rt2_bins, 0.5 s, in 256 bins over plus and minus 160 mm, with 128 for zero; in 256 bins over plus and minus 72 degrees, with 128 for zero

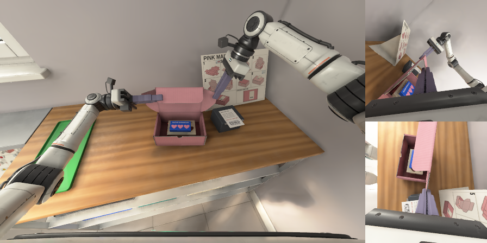R 599 -148 1029, 0 29 -96, 100 1 0, 2. L 558 93 1046, 7 -100 3, -56 -1 83, 2. Base. Head 0 48. Camera 149 0 1356, 67 0 -74, 0 -100 0

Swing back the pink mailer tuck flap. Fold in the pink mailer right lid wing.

0 128 128 128 128 128 128 255 122 128 147 127 184 128 255 128 128 128 128 128
